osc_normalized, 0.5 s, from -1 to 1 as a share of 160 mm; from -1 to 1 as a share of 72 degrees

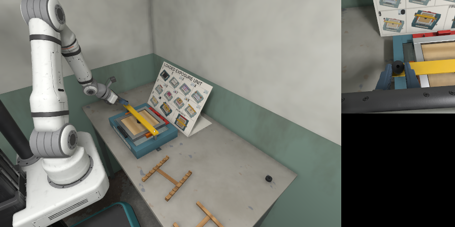R 399 324 127, 70 8 -71, 12 -99 0, 24. Base. Camera 164 -589 735, 40 68 -61, 86 -52 -1

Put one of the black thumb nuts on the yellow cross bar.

[0.000, 0.000, 0.000, 0.000, 0.000, 0.000, 0.38, 0.000, 0.000, 0.000]
